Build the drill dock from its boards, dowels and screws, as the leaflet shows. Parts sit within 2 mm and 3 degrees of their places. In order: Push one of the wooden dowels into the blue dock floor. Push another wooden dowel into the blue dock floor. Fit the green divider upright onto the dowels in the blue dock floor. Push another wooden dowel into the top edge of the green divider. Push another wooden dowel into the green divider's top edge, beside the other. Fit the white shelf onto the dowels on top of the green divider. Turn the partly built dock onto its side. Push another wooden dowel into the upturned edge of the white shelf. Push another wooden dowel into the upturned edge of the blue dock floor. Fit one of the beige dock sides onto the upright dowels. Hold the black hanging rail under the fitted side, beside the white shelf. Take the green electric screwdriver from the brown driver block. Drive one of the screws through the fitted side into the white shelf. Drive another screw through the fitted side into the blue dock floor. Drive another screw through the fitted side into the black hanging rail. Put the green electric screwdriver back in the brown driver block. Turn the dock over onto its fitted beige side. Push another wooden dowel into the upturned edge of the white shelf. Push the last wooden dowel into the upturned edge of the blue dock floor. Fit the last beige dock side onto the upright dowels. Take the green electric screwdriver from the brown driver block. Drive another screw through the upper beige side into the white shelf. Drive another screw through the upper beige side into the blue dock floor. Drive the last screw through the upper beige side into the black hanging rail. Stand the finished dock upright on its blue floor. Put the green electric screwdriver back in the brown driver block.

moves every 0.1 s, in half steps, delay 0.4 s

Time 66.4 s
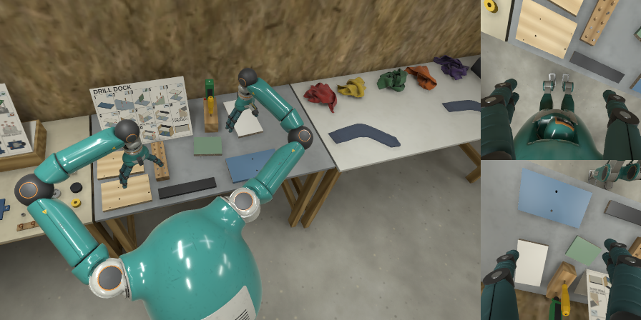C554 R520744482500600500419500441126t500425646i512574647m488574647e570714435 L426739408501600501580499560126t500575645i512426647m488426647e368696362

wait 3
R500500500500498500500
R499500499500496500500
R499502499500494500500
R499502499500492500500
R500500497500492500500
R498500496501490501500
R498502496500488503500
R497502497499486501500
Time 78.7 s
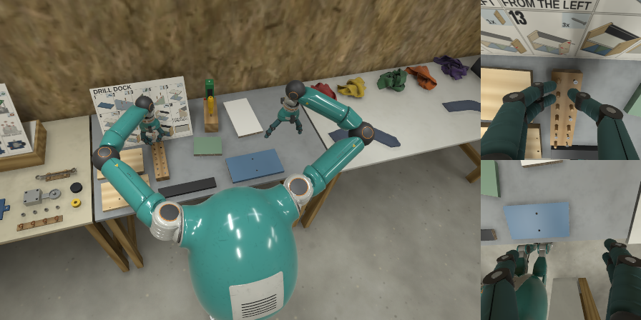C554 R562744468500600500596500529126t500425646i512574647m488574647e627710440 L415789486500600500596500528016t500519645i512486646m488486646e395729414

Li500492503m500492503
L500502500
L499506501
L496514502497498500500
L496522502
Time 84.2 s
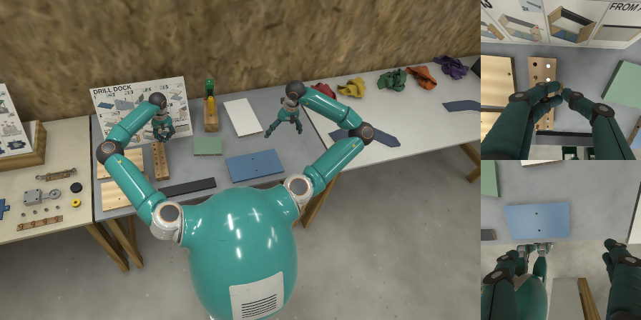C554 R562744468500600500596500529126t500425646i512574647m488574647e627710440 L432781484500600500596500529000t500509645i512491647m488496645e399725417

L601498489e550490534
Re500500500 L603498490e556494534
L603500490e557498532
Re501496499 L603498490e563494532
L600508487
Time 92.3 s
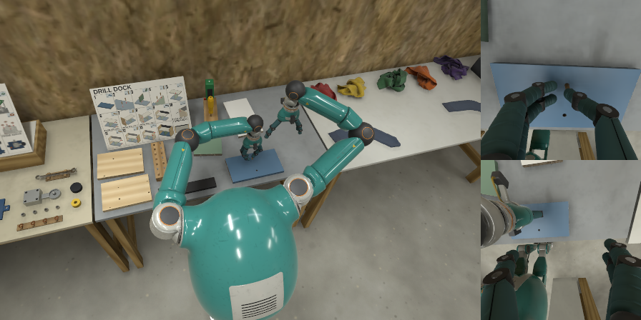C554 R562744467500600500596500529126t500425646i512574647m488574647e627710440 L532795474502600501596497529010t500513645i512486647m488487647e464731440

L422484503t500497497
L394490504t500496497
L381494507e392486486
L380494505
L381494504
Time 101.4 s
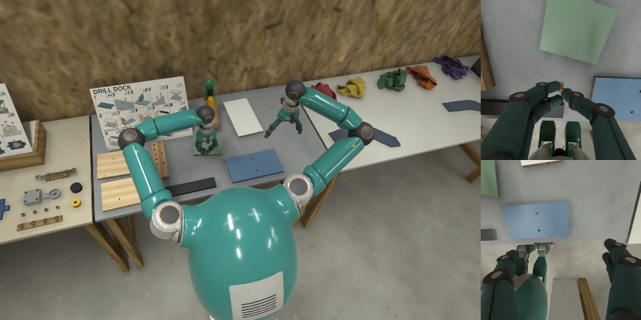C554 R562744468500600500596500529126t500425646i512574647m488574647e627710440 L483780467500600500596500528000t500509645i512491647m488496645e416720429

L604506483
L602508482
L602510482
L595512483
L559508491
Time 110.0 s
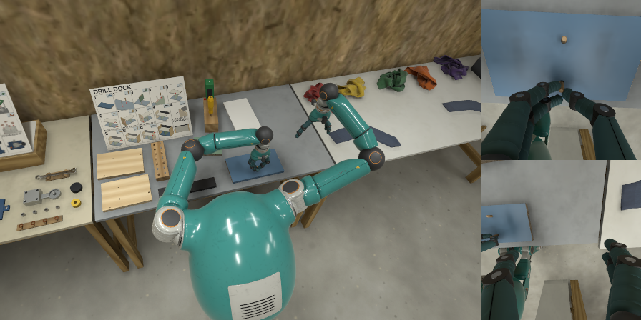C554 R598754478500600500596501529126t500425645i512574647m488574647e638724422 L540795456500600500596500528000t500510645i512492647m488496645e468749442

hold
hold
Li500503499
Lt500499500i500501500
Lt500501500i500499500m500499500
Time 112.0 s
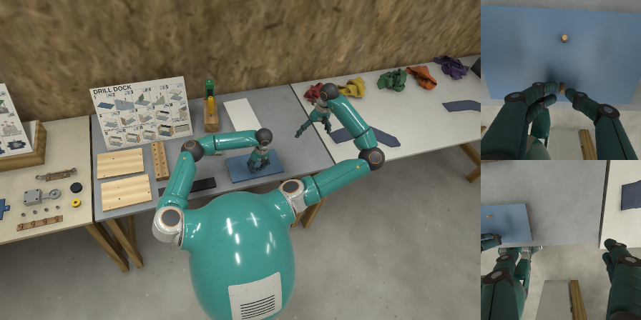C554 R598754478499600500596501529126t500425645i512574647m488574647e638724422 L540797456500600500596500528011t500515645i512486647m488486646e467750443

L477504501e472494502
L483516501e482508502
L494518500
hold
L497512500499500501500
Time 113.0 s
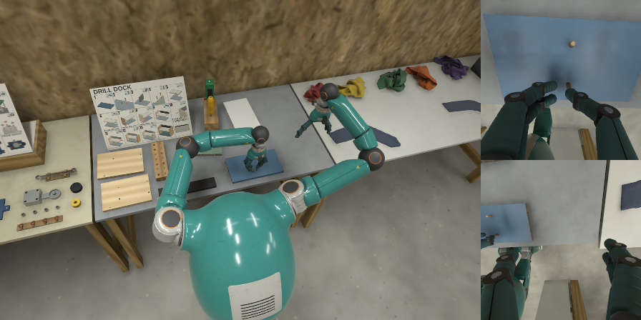C554 R598754478499600500596501529126t500425645i512574647m488574647e638724422 L537794457501600500596499528012t500515645i512486647m488486646e463746443

L494528500
L494526500
L494526500
Lt500501502
hold
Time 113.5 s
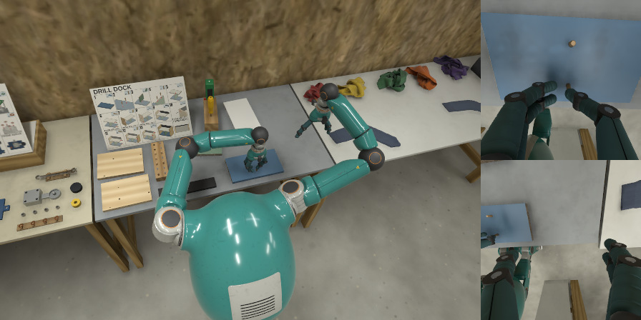C554 R598754478499600500596501529126t500425645i512574647m488574647e638724422 L537795457502600501596498528011t500515645i512486647m488486646e462746443

Lt500501503
Lt500502503
L493526499
Rt500496498i500505498m500505498
Rt500486492i500515493m500515493 Lt500503503
Rt500478485i500523486m500523486
Rt500478483i500523484m500523484
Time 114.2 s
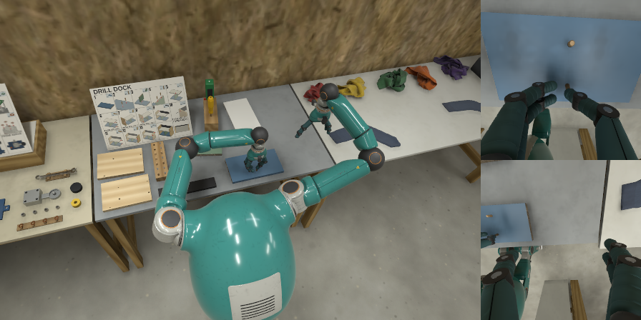C554 R598754478499600500596501529126t500425645i512574647m488574647e638724422 L537795457503600501596497528010t500514645i512486647m488486646e462747443

Rt500485487
Lt500503502
Lt500504502
hold
R495502503t500504503i500495503m500495503 L494524500
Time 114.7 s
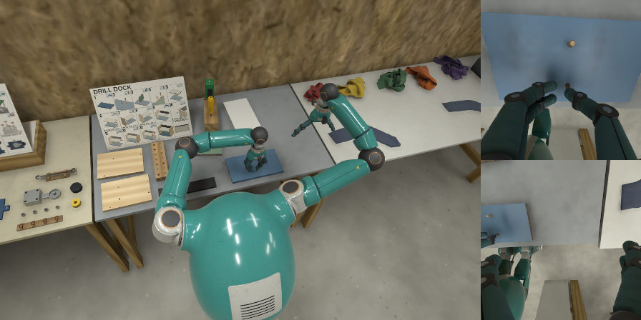C554 R598753478499600500596501529126t500403630i512597633m488597633e638724422 L537795457503600501596497528011t500514646i512486647m488486646e462747443

R473508506499502504500t500512510i500488508m500488508 L494506500
R447516511496504510500t500509506i500493505m500493505 L491486498
R419522516494506516500t500502501i500498501m500498501 L476476494
R399526517491508519500t500504503i500497501m500497501 L454474486t500499499
R389528519490506518500t500501502 L427478477t500498498e428484500
R388528520489506515500i500496502m500496502 L403482470t500497498e399474493
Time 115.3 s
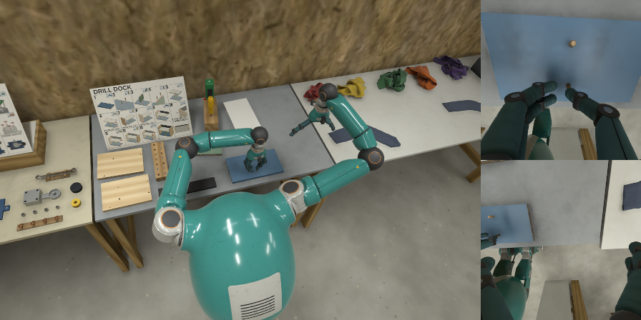C554 R595754479498600499596502528126t500402629i512597632m488597632e638725423 L536795457502600500596498528013t500516646i512486647m488486646e462746443

R386528519491506510500t500502502i500496503m500496503 L392484468e390474485
R388530518491506508500t500519509i500483508m500483508 L390484466e391486478
R388530518490506505500t500502501i500500501m500500501 L392484465e396498472
R388530518492504503500 L392484465
R388530518494504500500 L392484468
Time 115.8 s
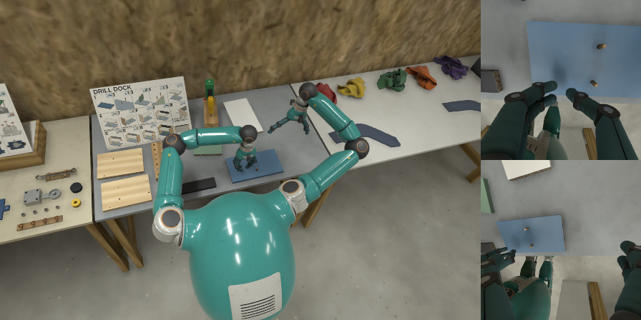C554 R568761483483598492596518522126t500408634i512590636m488590636e630733442 L521789452501600500596499528013t500516646i512486647m488486646e447742443

R388528518497504497500t500496498i500503498m500503498 L392482468
R388528518498504493500 L393482466
R388528518500504492500e398504542 L393484466
R388528518502504491500e396488533 L393484466
R388528518507504490500e392484524 L393484466
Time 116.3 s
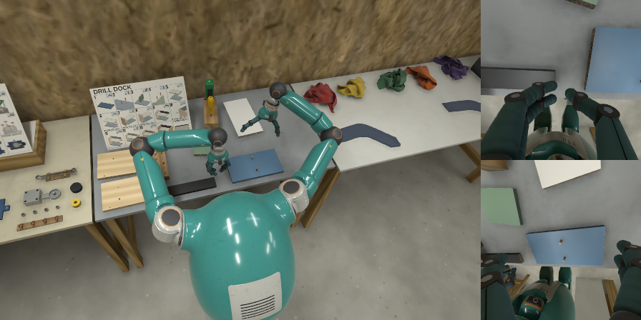C554 R537769488479597484596523515126t500412636i512588638m488588638e610742463 L491784443501600501596499528012t500515645i512486647m488486646e417740434

R386528516511504488500 L393484466e422486392
R386528516513504488500 L393484466
R389526516515504489500 L393482466
R399528514516504491500 L395484468
R428530511514504494500 L395482468
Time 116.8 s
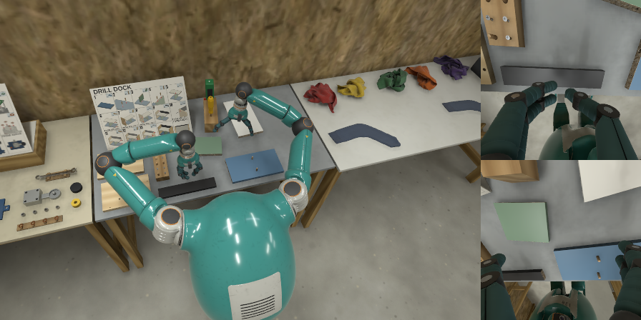C554 R506777493487598485598514512126t500410636i512589637m488589637e580742474 L461779434501600501596499528012t500515645i512486647m488486646e391739412

R461534508508502497500 L398484467
R483538504506500500500 L406484470
R493538502 L419486473497500500500
R499524501 L439490481
L457494488500500500500
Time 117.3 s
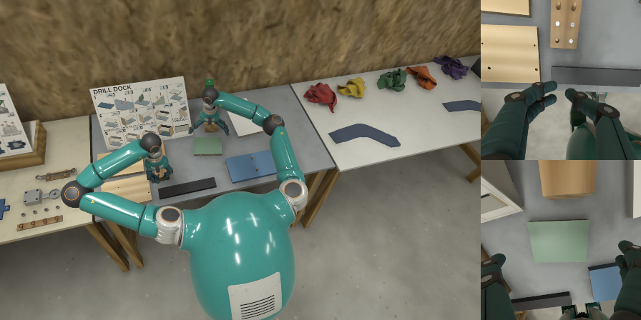C554 R479785497498600497600503509126t500410636i512589637m488589637e550741474 L432775425501600500596499528012t500515645i512486647m488486646e376734377

L478496494
hold
L500502500
hold
hold
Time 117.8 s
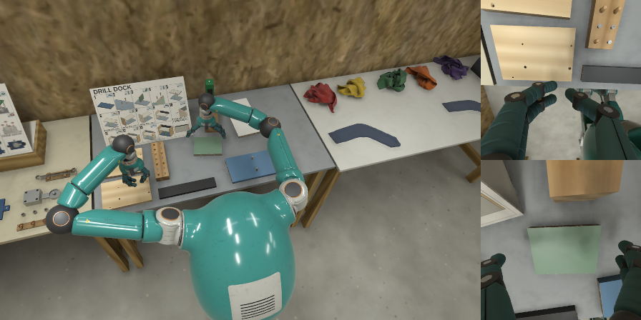C554 R477792498498600500600502509126t500410636i512589637m488589637e548744474 L412771419501600500596499528012t500515645i512486647m488486646e378726353

hold
R500510500
R499520499
R497530497
R497536497
R500538497
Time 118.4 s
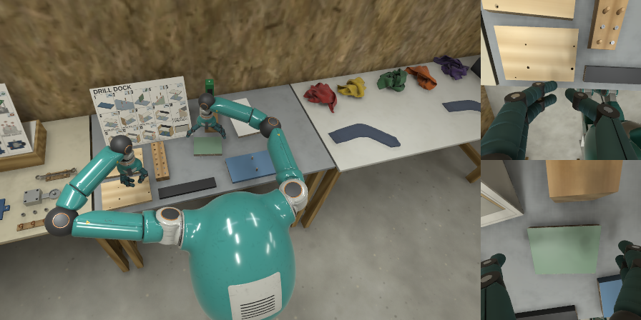C554 R477792498498600500600502509126t500410636i512589637m488589637e549744474 L411771418501600500596499528012t500515645i512486647m488486646e378726352

R500534497500502500500
R500528500
R499520501
R500510500
hold
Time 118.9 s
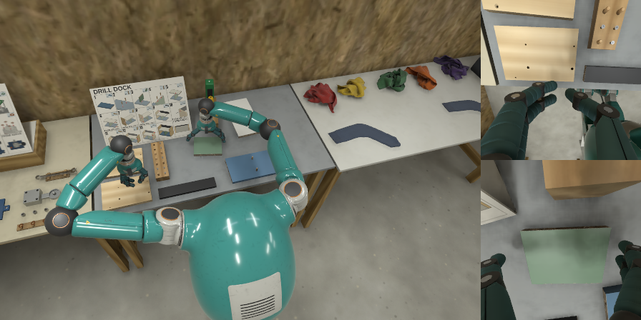C554 R476800497498600500600502509126t500410636i512589637m488589637e549748474 L411771418501600500596499528012t500515645i512486647m488486646e378726352

hold
hold
R500502500
hold
R500504500
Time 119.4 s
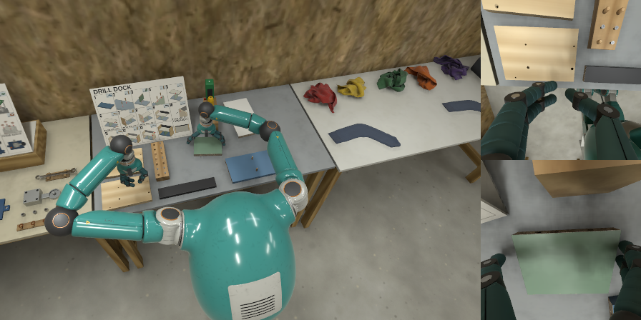C554 R476804497498600500600502508126t500410636i512589637m488589637e549751474 L411771418501600500596499528012t500515645i512486647m488486646e378726352

hold
R500504500
hold
hold
hold
R500496500
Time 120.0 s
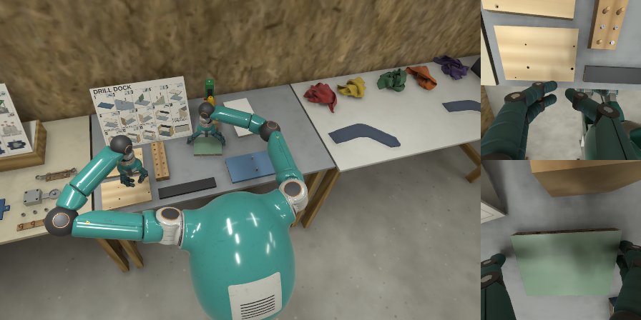C554 R476805497498600500600502508126t500410636i512589637m488589637e549751474 L411771418501600500596499528012t500515645i512486647m488486646e378726352

R499494499
hold
hold
hold
Rt500504503i500494504m500494504
hold
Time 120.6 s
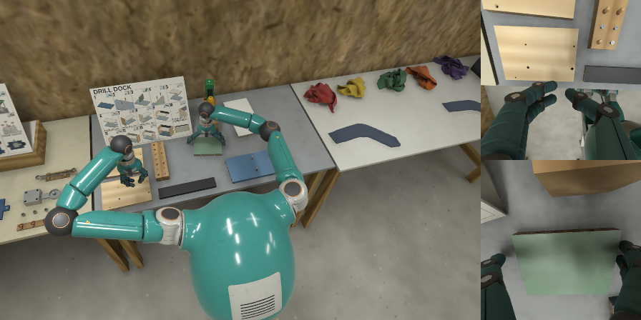C554 R476804497498600500600502508126t500410636i512589637m488589637e549751474 L411771418501600500596499528012t500515645i512486647m488486646e378726352

Rt500505504
Rt500505503i500495503m500501500
Rt500505503i500495503m500501499
Rt500505503i500501500m500501499
Ri500501499
Rt500503502i500501499
Rt500503502
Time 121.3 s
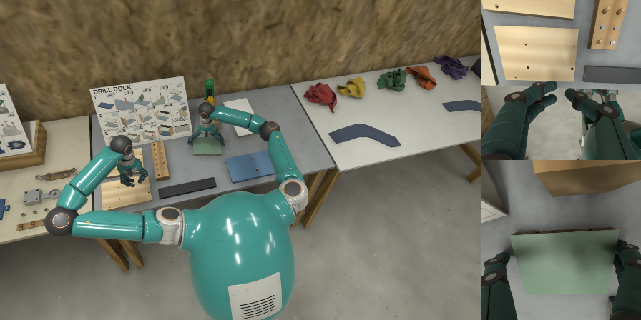C554 R476804497498600500600502508126t500415640i512584641m488584640e549751474 L411771418501600500596499528012t500515645i512486647m488486646e378726352

Rt500503502
Rt500503502
hold
Rt500503501
Rt500503501
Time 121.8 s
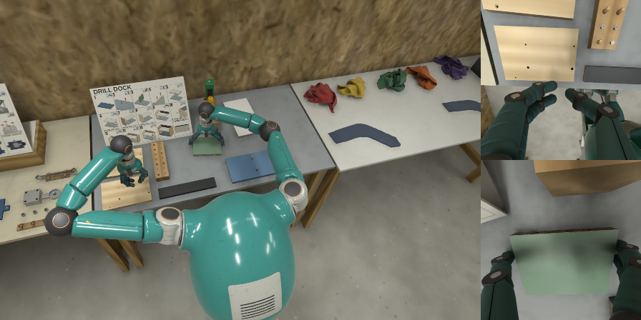C554 R476804497498600500600502508126t500421643i512584641m488585639e549751474 L411771418501600500596499528012t500515645i512486647m488486646e378726352

hold
Rt500501501
Rt500497499
Rt500515505i500486506m500487506
Rt500538507i500470510m500471510
Rt500555504i500458510m500459510
Rt500553503i500459509
Ri500459509m500461509
Ri500458509
hold
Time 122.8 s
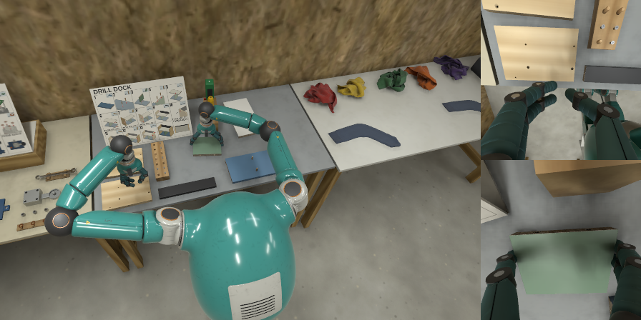C554 R476804497497600500600503508126t500428646i512580642m488580642e549751474 L411771418501600500596499528012t500515645i512486647m488486646e378726352

hold
R501488501
R500472500
R499446499
R501428493499502499500
R509424475490514502500
R515430457483526504500
R518438444478532504500
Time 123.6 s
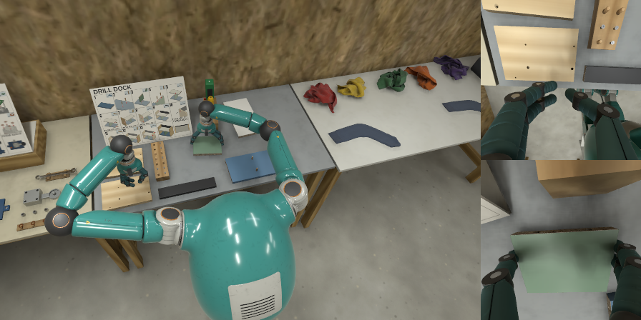C554 R476801497498600500600502508126t500428646i512580642m488580642e549749474 L411771418501600500596499528012t500515645i512486647m488486646e378726352

R519446437475536504500
R519452437473538503500
R518456441475538501500
R514458445473538500500
R514458448473538500500
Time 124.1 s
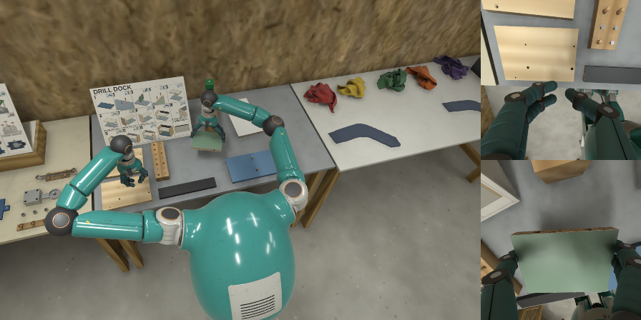C554 R479783488495599490600504491126t500428646i512580642m488580642e553742474 L411771418501600500596499528012t500515645i512486647m488486646e378726352

R514460451473538500500
R513462455472536499500
R512466460471536496500
R511468461471536496500
R509468465473536494500
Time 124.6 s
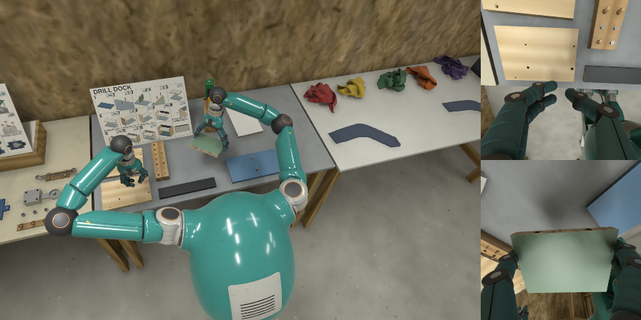C554 R483770472486595471590500456126t500428646i512580642m488580642e561740475 L411771418501600500596499528012t500515645i512486647m488486646e378726352

R510470468473536494500
R508472470471534493500
R508474473470534492500
R509476478470534492500
R506478481470532492500
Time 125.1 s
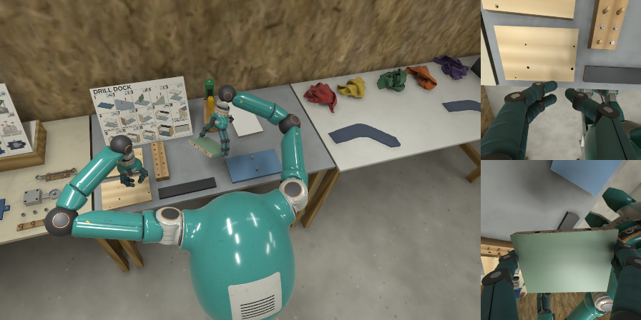C554 R486761460475586455569483430126t500428646i512580642m488580642e569740475 L411771418501600500596499528012t500515645i512486647m488486646e378726352

R506480484470532492500
R508480485471532490500
R506484487474528490500
R505488491475524491500
R505492494478520494500
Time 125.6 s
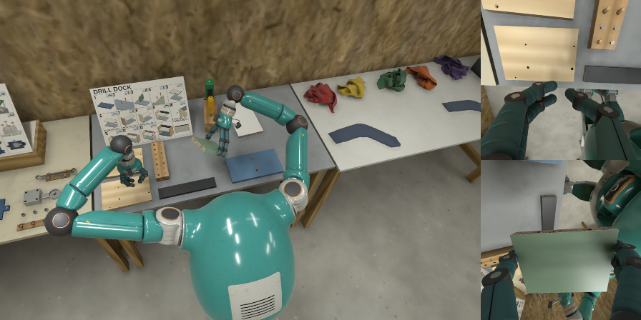C554 R488754453464574443541457420126t500428646i512580642m488580642e577740475 L411771418501600500596499528012t500515645i512486647m488486646e378726352

R504492496481518494500
R504492496484516494500
R504494498484514494500
R504496498486512495500
R504496498486512495500
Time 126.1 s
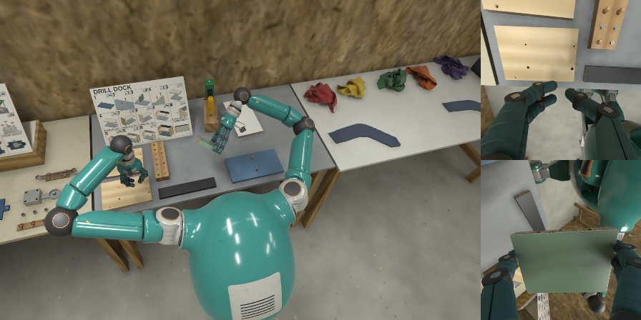C554 R489750450454562437517436425126t500428646i512580642m488580642e585741473 L411771418501600500596499528012t500515645i512486647m488486646e378726352

R503496500486512495500
R503496500486512495500
R503496500488512495500
R504496498488510495500
R503498500486510495500
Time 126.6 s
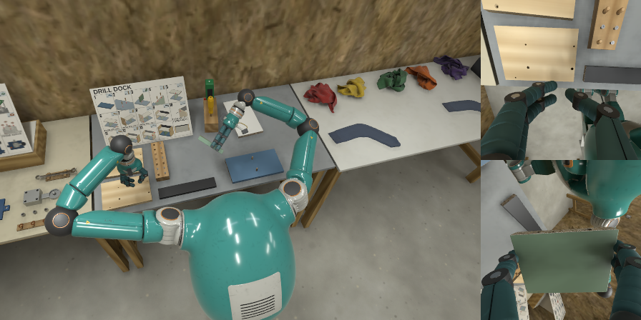C554 R490748449449556435503425434126t500428646i512580642m488580642e589742472 L411771418501600500596499528012t500515645i512486647m488486646e378726352

R504498501486510495500
R504498501488510495500
R504498501488510495500
R504498501487510494500
R504498501486512495500 L501498501
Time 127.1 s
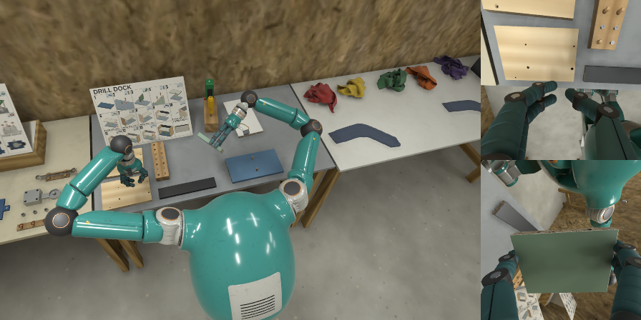C554 R491747449445550433492417444126t500428646i512580642m488580642e593742471 L411771418501600500596499528012t500515645i512486647m488486646e378726352

R504498501486512495500 L512498505501498499500
R506500503486510495500 L523498510501496496500
R504500504486510495500 L536496516502496491500
R504500504485510492500 L551494524502494489500
R506500503483512492500 L568492532501492487500
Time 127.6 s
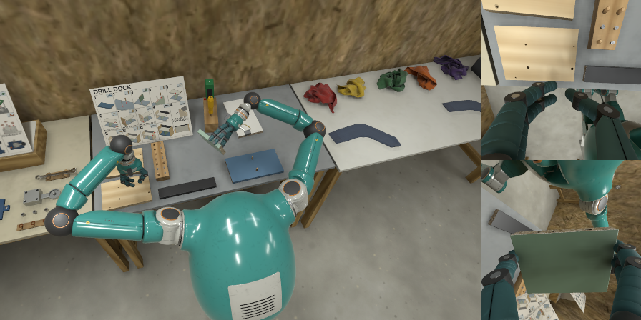C554 R492747449440545433483412457126t500428646i512580642m488580642e597743470 L411771418501600500596499528012t500515645i512486647m488486646e378726352

R507500504483512492500e522496490 L581492538499492486500
R509502505483512492500e519494490 L590492540498492487500
R509500505480514493500 L592490542498492490500
R512504508475516491500 L592490542497492495500e528514616
R516506509472518489500 L592490542497492497500e540504614
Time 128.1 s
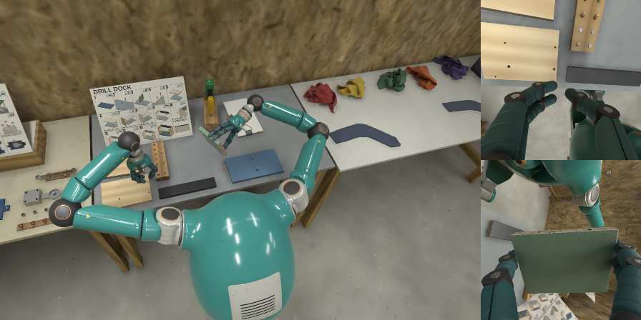C554 R493746450436539434473408472126t500428646i512580642m488580642e601744468 L423770424509600502594491533012t500515645i512486647m488486646e376730364

R519506512468520488500 L592490542496492502500e552500613
R521508513464522486500 L592490542497492506500e564494611
R523512513462522485500 L594490542499492510500e578480605
R526512513464520486500i500457508m500462508 L593490540499492513500e584456586
R528514514463520488500 L584492535501492514500e583454569
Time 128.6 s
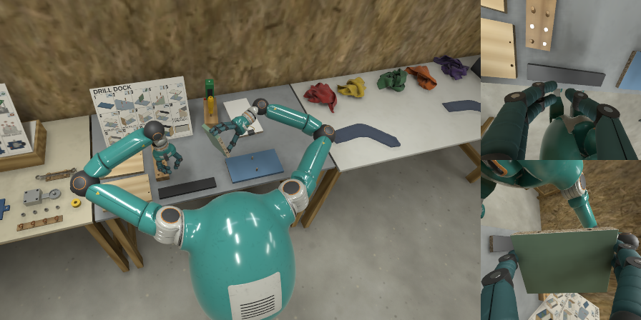C554 R496747452430531436463407497126t500428646i512580642m488580642e607743465 L449767435516599500590485540012t500515645i512486647m488486646e382736395

R532514515461520487500 L572492530502492513500e575456551
R535516515461518487500 L554494524502492510500e558458531
R538518515463518488500 L538496518505494507500e539468516
R540520515463518488500 L519498509503498503500
R545522513461518487500
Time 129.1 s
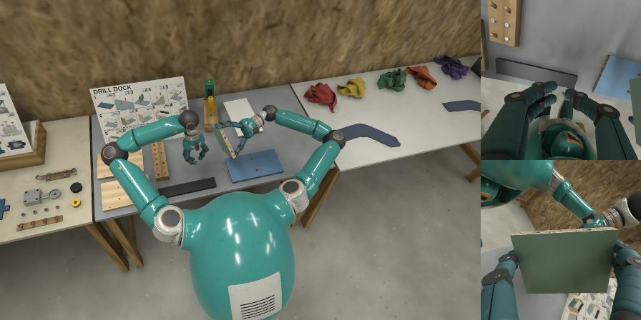C554 R502750456420519442454419536126t500428646i512579642m488580642e617744458 L473765446506600498588495547012t500515645i512486647m488486646e403729421

R547524513460516488500
R553526513460516488500
R559526512461516489500
R563528511461516489500
R568530508460516491500
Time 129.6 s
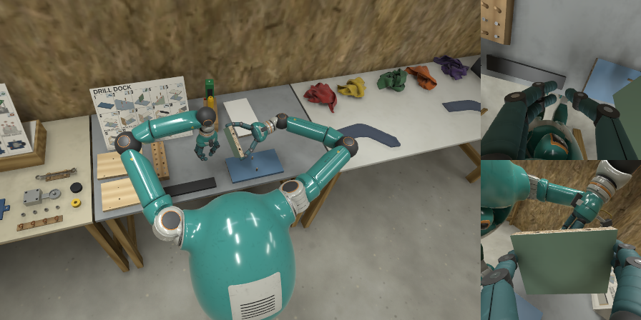C554 R513755460413509452455445570126t500427646i512579643m488579642e627742448 L482764450500600500586500551012t500515645i512486647m488486646e413722426

R570532506460514491500
R558538504470510492500
R543542503478506494500
R523540502489504498500
R507536501496502499500
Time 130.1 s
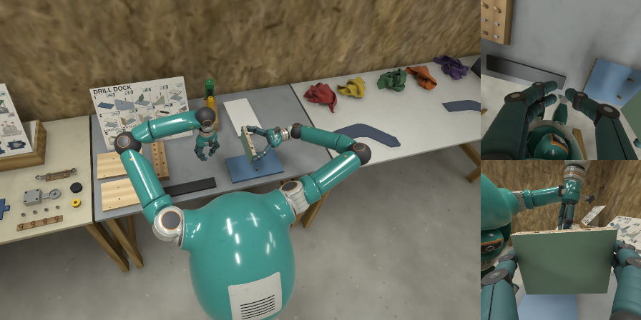C554 R529763463407502464464481592126t500428646i512579643m488580642e635736435 L482764450501600500586499551012t500515645i512486647m488486646e413722426

R500522500
R500508500
hold
hold
R496514502497496503500
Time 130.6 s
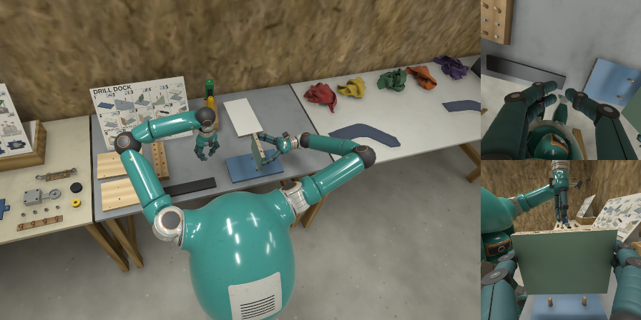C554 R539773464405500470470500595126t500428646i512579643m488580642e637735432 L482764450501600500586499551012t500515645i512486647m488486646e413722426

R492528503496494504500m500464508
R495522503
hold
R499500499500500500500
hold
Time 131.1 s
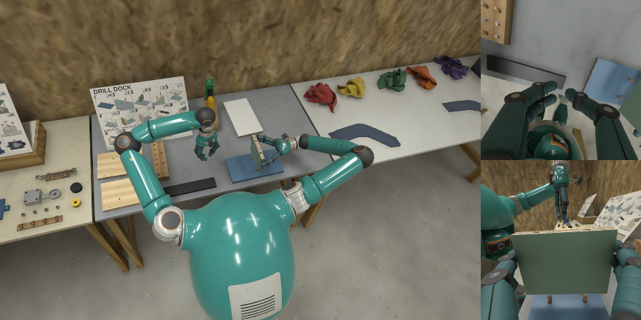C554 R539776464405498468468500595126t500428646i512579643m488580642e637737434 L482764449501600500586499551012t500515645i512486647m488486646e413722426

hold
hold
R501502501
R501506501
R501512501
R500516500
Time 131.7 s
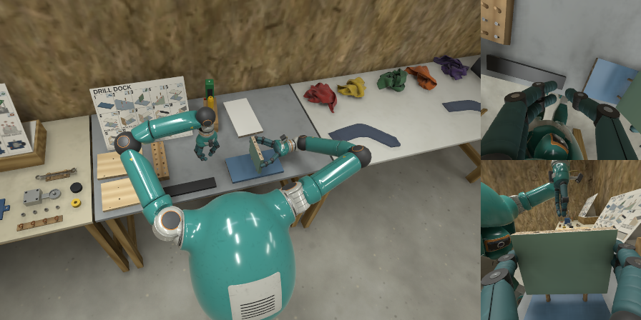C554 R538778465406498467467501595126t500428646i512579643m488580642e636740436 L482764450501600500586499551012t500515645i512486647m488486646e413722426

R500516500
R500516500
R501516501
R501516501499500499500
hold
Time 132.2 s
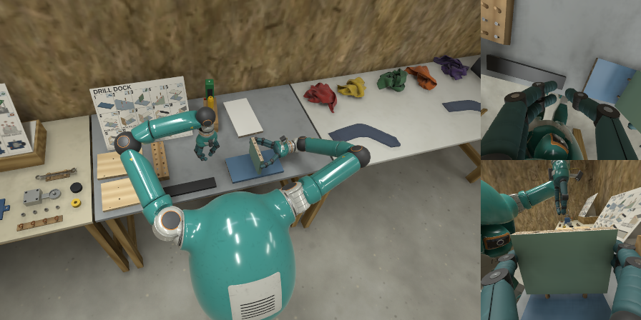C554 R538780465406497467467501594126t500428646i512579643m488580642e636742437 L482764450501600500586499551012t500515645i512486647m488486646e413722426

hold
hold
L523502507500502500500t500508500i500491500m500491500
L548502516500506500500t500515500i500485500m500485500
L572504524500510500500i500486500
L587504529500510500500
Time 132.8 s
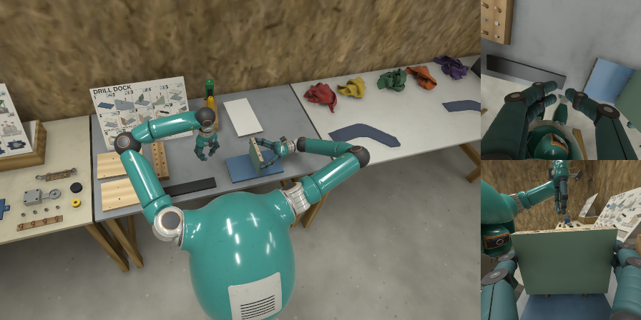C554 R538781465406496467467501594126t500428646i512579643m488580642e636742437 L482764449501600500586499551012t500515645i512486647m488486646e413722426

L595506532500512500500
L595506532500512500500
L595506532501512501500
L594504530501512499500
L594504530501512499500
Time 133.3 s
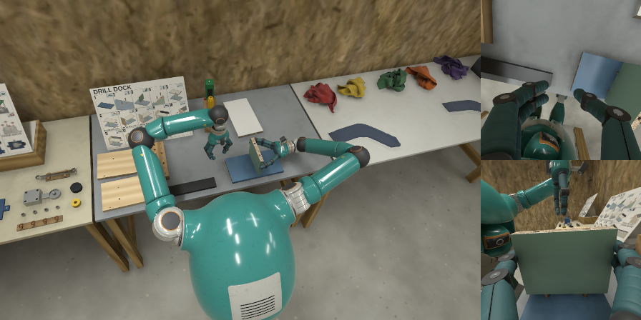C554 R538781465406497467467501594126t500428646i512579643m488580642e636742437 L496764454500600500589500545040t500529645i512472647m488473647e426722433

L592508532501510499500
L581514527501510499500
L564526522501508499500
L540550515
L520572507503502500500
